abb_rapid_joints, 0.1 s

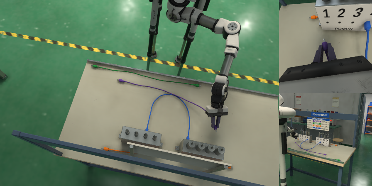R joints -73 101 103 86 106 40 -43, 882 347 943, 68 20 -71, 30 -95 2, 16. Torso joints 624. Base. Camera 1310 -17 2149, -40 -8 -91, -22 98 1
MoveAbsJ [-73.2,101.1,102.7,85.5,106.4,40.2,-43.4], vmax, fine, tool0;
g_MoveTo 16.1;
Set_torso [624.0];
Set_base [0.0,0.0,0.0];

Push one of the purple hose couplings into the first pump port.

MoveAbsJ [-69.9,96.9,100.4,74.5,93.1,38.1,-19.4], vmax, fine, tool0;
g_MoveTo 0.3;
